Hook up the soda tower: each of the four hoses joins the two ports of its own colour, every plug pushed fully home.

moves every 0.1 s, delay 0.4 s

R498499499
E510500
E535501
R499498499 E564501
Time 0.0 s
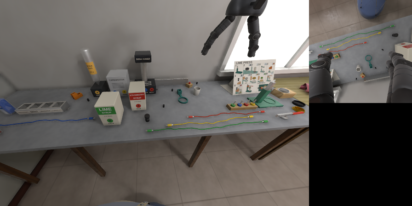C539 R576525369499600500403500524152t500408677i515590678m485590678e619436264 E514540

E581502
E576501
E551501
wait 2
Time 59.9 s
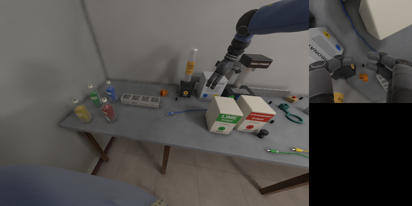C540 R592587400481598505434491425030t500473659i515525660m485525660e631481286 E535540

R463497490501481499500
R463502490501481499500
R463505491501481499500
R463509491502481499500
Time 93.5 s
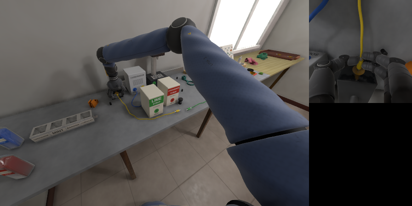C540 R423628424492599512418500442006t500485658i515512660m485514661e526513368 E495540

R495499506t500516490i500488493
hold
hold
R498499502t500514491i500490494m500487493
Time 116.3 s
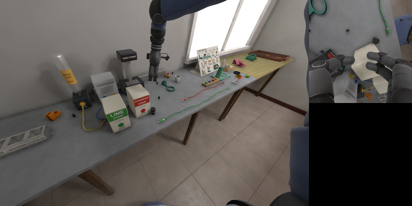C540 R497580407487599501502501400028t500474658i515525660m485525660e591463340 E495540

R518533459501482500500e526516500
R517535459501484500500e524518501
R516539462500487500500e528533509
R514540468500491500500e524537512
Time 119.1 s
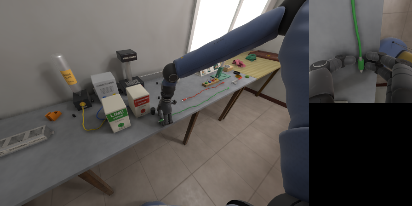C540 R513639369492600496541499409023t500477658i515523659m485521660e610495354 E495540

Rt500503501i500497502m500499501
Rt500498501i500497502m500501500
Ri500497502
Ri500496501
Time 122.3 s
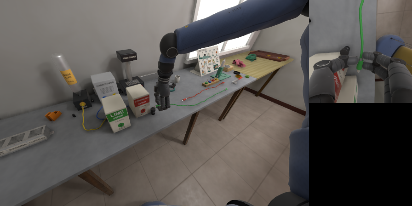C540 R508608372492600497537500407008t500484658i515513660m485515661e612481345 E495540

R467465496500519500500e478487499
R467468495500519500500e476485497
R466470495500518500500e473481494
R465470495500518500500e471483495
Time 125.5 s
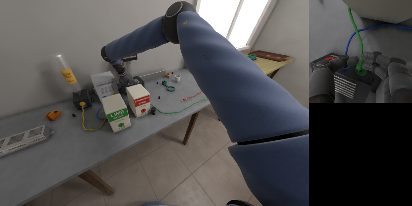C540 R449625437517597519424526440008t500484658i515513660m485515661e521504364 E495540

hold
hold
hold
R501499499
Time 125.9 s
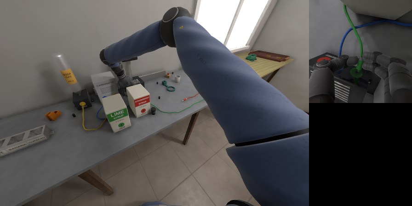C540 R447628437517596520425526440008t500484658i515514660m485515661e519507364 E495540

Ri500496498
hold
hold
R500498499500503501500t500505498
R501498500501504501500
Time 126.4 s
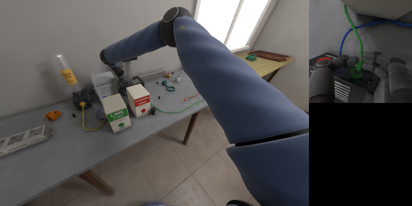C540 R447628437517596520424526440008t500484658i515514660m485515661e519506364 E495540

R501499500501503501500
hold
R499498500
R498498500
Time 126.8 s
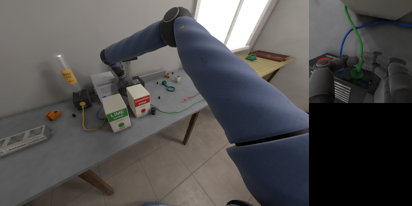C540 R447628437517597520423525441008t500484658i515514660m485515661e520507365 E495540

R497498501
R497499502
R497499503
R497499503
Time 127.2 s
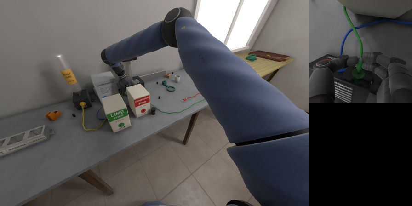C540 R448628437516597520422525443008t500484658i515514660m485515661e521507365 E495540

hold
hold
Rm500493497
Rt500506497i500495497
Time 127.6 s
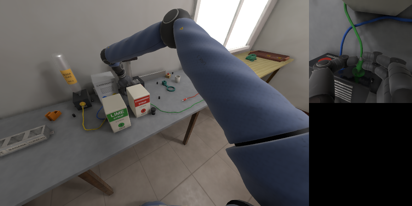C540 R447628438517597520422525443008t500484658i515514660m485515661e519508365 E495540

Rt500508496i500493496m500491496
R499498499500501500500t500513493i500490494m500487493
R499499499501502500500t500515491i500488493m500485492
Rt500515491i500488493
hold
R498498502t500512494i500490495m500487494
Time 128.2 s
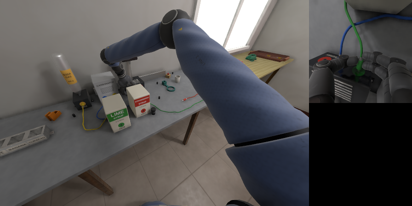C540 R446628439516597520422525443008t500484658i515513660m485515661e519508365 E495540

R495498506t500510495i500492496m500489495
R494499508t500512494i500490495m500487494
R494499508t500513492i500489494m500485492
R495499506t500515491i500487493m500484491
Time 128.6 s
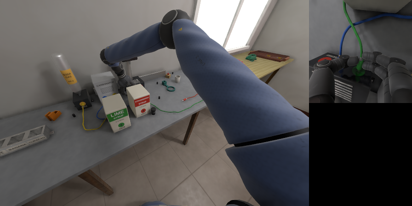C540 R446628439517596520421525445006t500485657i515512660m485515661e519508365 E495540

hold
hold
R498498501t500513493i500490494m500487493
R500498500t500503497i500499497m500496496
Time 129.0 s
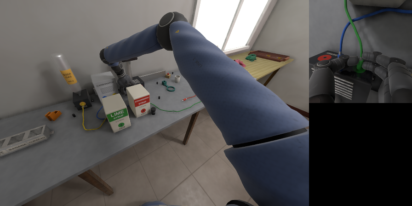C540 R445628442517596520421525445006t500485658i515513660m485515661e516510365 E495540

R500499499t500493500i500509499m500506498
Rt500489501i500512500m500510499
R499498499t500488502i500512501m500510500
Rt500493501i500507501
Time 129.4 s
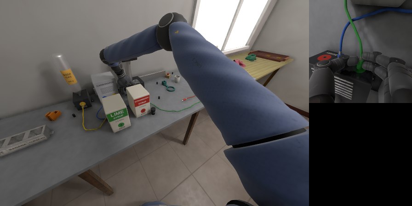C540 R445628442516596521421525444006t500485658i515512660m485515661e516510365 E495540

Rt500498500i500502500m500502500
hold
hold
hold
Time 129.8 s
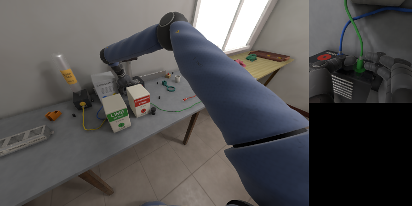C540 R445628441517596521421525445025t500475658i515523660m485523660e516510365 E495540

R502494497t500501500
R505487495
R510475491
R514465488e516476496
R519456485499502500500e521469493
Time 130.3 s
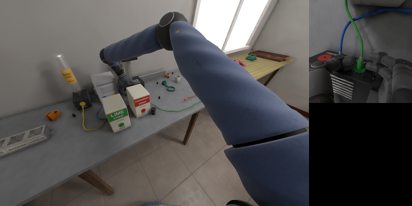C540 R445628441517596520421526445029t500473658i515525660m485525660e516510365 E495540

R521451483499503500500e522466491
R522448483499504500500e519460485
R521448483499506501500e517459482
R521448483499509501500e515459479
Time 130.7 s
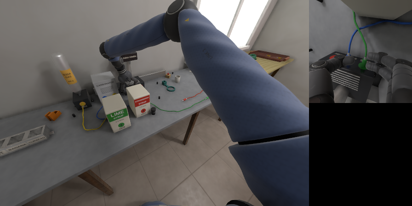C540 R450617437517596521421526445029t500474658i515525660m485525660e522502363 E495540

R523449483499511501500e513461478
R526450484499512501500e516465479
R529452486498514502500e516466478
R536456491498516502500e520471481
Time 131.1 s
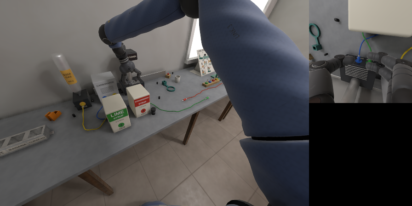C540 R459596431517597519417524450029t500474658i515525660m485525660e532484357 E495540

R541461495499517502500e525479486
R547472502499518502500e526482487
R552483508499518502500e527488491
R553494513500518502500e531500501
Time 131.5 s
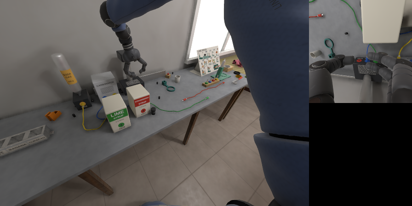C540 R471576425517597515408521466029t500474658i515525660m485525660e541467348 E495540

R552504518500517502500e534511509
R551513520500517502500e532517513
R549517520501518502500e531519513
R549518517501518502500e532519512
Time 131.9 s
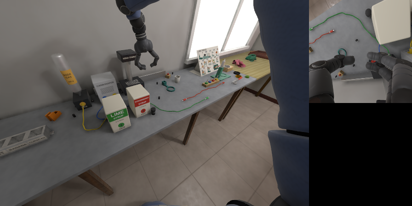C540 R489566426517598511402518488029t500474658i515525660m485525660e553458341 E495540

R550518514501517502500e535519510
R551519511502517502500e538519508
R551520508502517502500e539520506
R552520505502517502500e540519503
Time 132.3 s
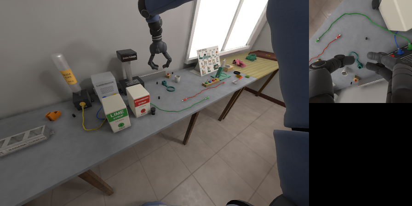C540 R513572435515599506402514516029t500474658i515525660m485525660e568463345 E495540

R552520502502517502500e541518501
R552521498502517501500e542519499
R552520496502518501500
R551521494502518501500
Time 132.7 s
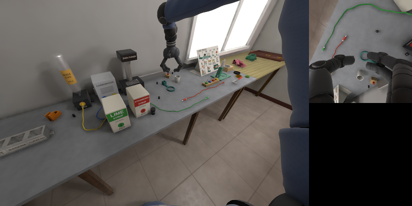C540 R535580439513599505409510541029t500474658i515525660m485525660e584470347 E495540

R551520492502517502500
R551520490503516501500
R551520489503515501500
R550521489502514501500
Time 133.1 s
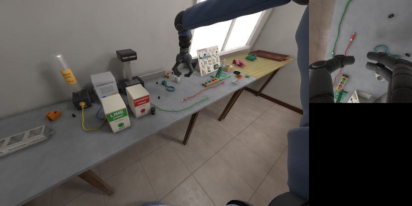C540 R557590439511599504423506563029t500474658i515525660m485525660e603477346 E495540

R551522490501512500500e536520488
R550522490501509500500e532517487
R549522490501508500500e532517485
R549524489501506500500e531520486
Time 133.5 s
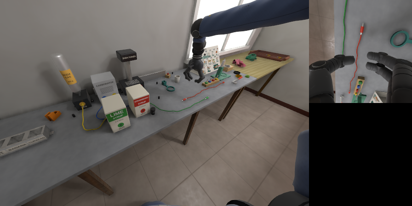C540 R579599435510599505439502579029t500474658i515525660m485525660e622485340 E495540

R545525490501504499500
R532524493e523525493
R518519496e517527499
R508511497e510520501
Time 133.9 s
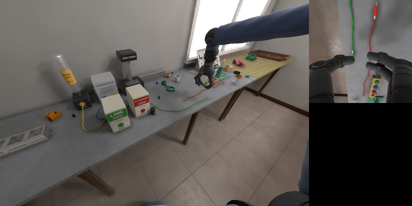C540 R600610432510599505451501587029t500474658i515525660m485525660e637492334 E495540

R501502498500500500500e503509502
R499498498
hold
R499500499
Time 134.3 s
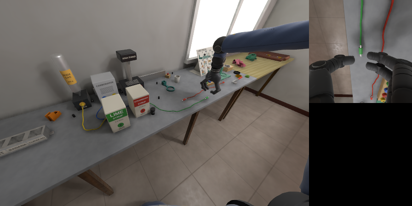C540 R612619429510599505453500588029t500474658i515525660m485525660e647501330 E495540

R498506499500499500500
R497514499500498500500
R496526498500496500500
R495533498501494500500e506529508
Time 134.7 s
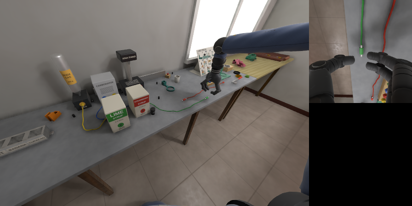C540 R613620429510599505453500588029t500474658i515525660m485525660e648503330 E495540

R497532498e507530507
R499524498
R499515499
R499509499
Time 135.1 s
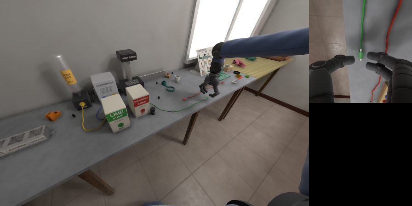C540 R612628429510599505449501586029t500474658i515525660m485525660e649506331 E495540

R499504499500500500500
hold
Ri500500502
Ri500501503
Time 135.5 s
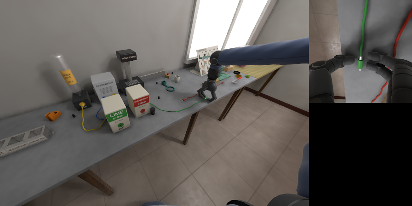C540 R611638429510599506447500585029t500474658i515525660m485525660e650515333 E495540

Rt500504500i500498502m500496500
Ri500497502m500495500
Rt500504500
Rt500503500i500497501m500495500
Rt500503500i500497501m500495500
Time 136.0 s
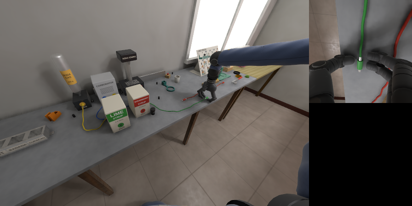C540 R611639429509599506447500585028t500474658i515524658m485525660e651516333 E495540

Rt500503500i500497502m500495500
Rt500503500i500497502m500495500
Rt500503500i500497502m500496500
Rt500498500i500497502m500501500
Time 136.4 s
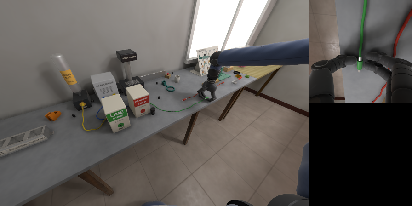C540 R611639429509599506447499585019t500479658i515522658m485519660e651516333 E495540

Ri500497502m500501500
Ri500497501
Ri500497502
Ri500497502
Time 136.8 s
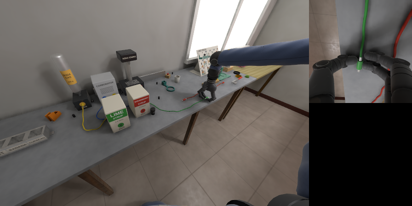C540 R611639429509599506447500585013t500482658i515518659m485515660e651516333 E495540

Rt500503499i500500501m500498499
Rt500509496i500496498m500493496
Rt500515493i500492496m500488494
Rt500515493i500490496m500487494
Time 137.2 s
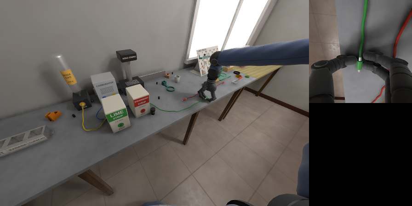C540 R611639429509599506447500585014t500479658i515515658m485516660e651516333 E495540

hold
hold
hold
Rt500510494i500492497m500488495
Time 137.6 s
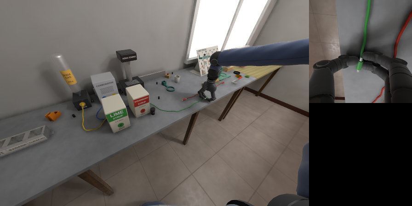C540 R611639429509599506447500585007t500484656i515513657m485514659e651516333 E495540

R500499498t500509495i500493498m500490496
R499493498t500509496
R499485499500499499500t500508496
R496471502500497500500t500507497i500495498m500491497
R493459505500494500500t500505498i500497499m500493498e493482499
R490450508500489500500e489476500
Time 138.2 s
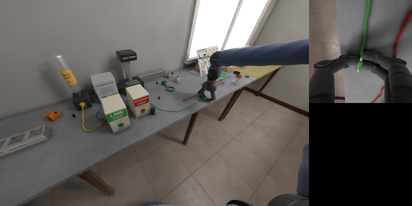C540 R611639429510599506447500585006t500485657i515513658m485514660e651516333 E495540

R487445511500485499500t500505498m500494497e486474501
R485445512500482499500e485476502
R484445513499481500500e483476503
R484446513499481500500e482476503
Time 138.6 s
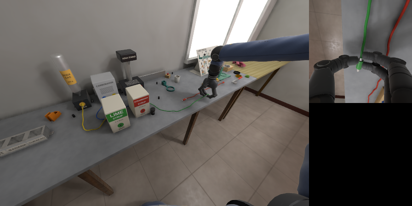C540 R610629430509599507443500582006t500484658i515513659m485514661e650511332 E495540

R482446512500481500500e480475504
R478448509500481500500e480476503
R473449504500481500500e480477502
R465455496500482500500e481479502
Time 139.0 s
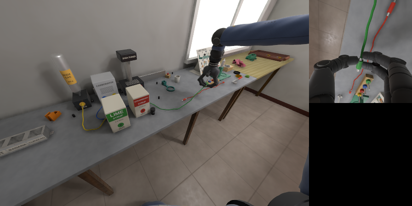C540 R605609435508599509427500568007t500484658i515513660m485514661e644499331 E495540

R459463489500483500500t500504498e484481500
R454474480500483500500i500497499m500495497e489485498
R453484473500483500500e494489497
R453494468500484500500e498494497
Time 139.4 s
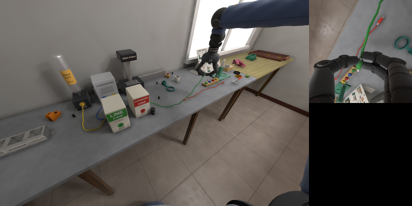C540 R596585440504599511409500542007t500484658i515513660m485514661e637488331 E495540

R454501466499484500500e500497498
R455507465499484501500m500494497e500500500
R455508464499484501500e500501501
R455510463499484501500e500502502
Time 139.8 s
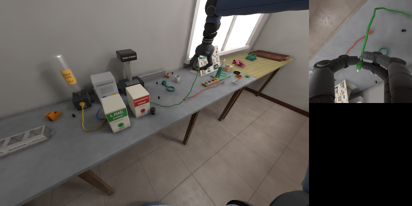C540 R578573433502599512402500518007t500484659i515513660m485514661e633479329 E495540

R455511463499484501500e498502503
R457514463499487501500e496503505
R457515463499490501500e494504508
R458516463499494501500e492504510
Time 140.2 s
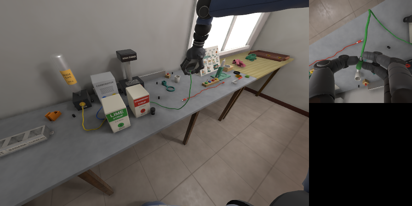C540 R559576418500599512400501495007t500484658i515513660m485514661e632478328 E495540

R458518463e489504512
R459520463e486504514
R460520463e483505515
R460521463e481506517
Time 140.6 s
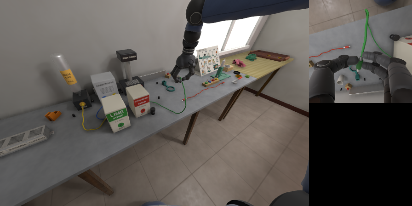C540 R541581403498599511403500475007t500484658i515513660m485514661e629477330 E495540

R461522463499499501500e478506518
R460522464e475505519
R461522464
R460522464
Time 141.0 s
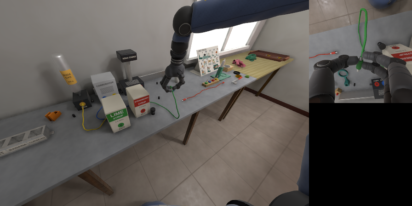C540 R524590388497599511404500473007t500484658i515513660m485514661e622477335 E495540

R460522464
R460523465499498500500e460507520
R459522466499495500500e458506519
R458521466499491500500e457508519
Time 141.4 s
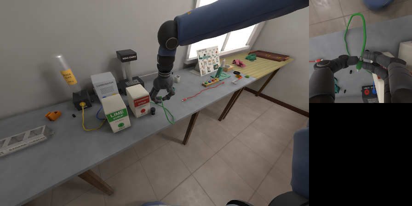C540 R508600373497599511404500472007t500484658i515514660m485514661e610478343 E495540

R458521468500488501500e457511518
R458523469500485501500e455513517
R457522470499484501500e453513515
R456521471499485500500
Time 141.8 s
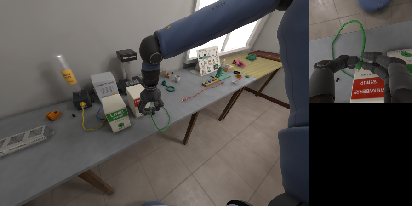C540 R494608361497599510404501471007t500484658i515514661m485514661e592480352 E495540

R456519473500487501500
R463516478500491501500
R472512486500495501500
R481508493e481507503
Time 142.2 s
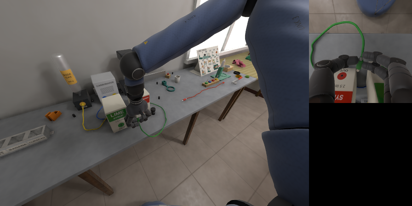C540 R474619346495600509413500451007t500484658i515514661m485514661e571483359 E495540

R487504498t500503499m500495498
R492501500t500502499i500498499m500496498
hold
hold
